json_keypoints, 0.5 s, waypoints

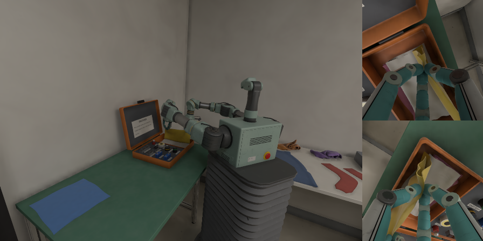R 602 85 135, 3 11 -99, -69 72 6, 0, tips 0 -11 147, 6 3 149, -4 6 149. L 724 223 133, 31 -3 -95, 68 -69 24, 0, tips 0 12 147, 6 -3 148, -4 -3 148. Base. Camera -606 675 622, 88 -38 -28, -39 -92 4
{"right": {"points": [598.4, 71.6, 254.0, 609.1, 77.9, 134.3, 595.2, 92.4, 135.5], "thumb": [0.0, -10.7, 147.3], "index": [6.1, 3.1, 149.5], "middle": [-3.6, 5.6, 149.3]}, "left": {"points": [687.3, 227.0, 247.7, 730.7, 216.4, 135.9, 717.1, 230.2, 131.1], "thumb": [0.0, 11.6, 147.4], "index": [6.3, -3.4, 148.4], "middle": [-3.8, -2.8, 148.5]}, "base": [0.0, 0.0, 0.000]}

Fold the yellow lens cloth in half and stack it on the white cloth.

{"right": {"points": [598.9, 71.3, 243.7, 616.4, 70.9, 123.3, 588.8, 99.7, 125.8], "thumb": [0.0, 7.2, 137.5], "index": [-20.3, -11.5, 130.6], "middle": [20.2, -11.8, 130.6]}, "left": {"points": [686.3, 227.1, 235.3, 735.2, 210.9, 125.5, 710.8, 236.1, 116.8], "thumb": [0.0, -6.3, 137.8], "index": [-17.1, 10.2, 131.7], "middle": [19.1, 10.9, 130.9]}, "base": [-0.1, 0.1, 0.000]}
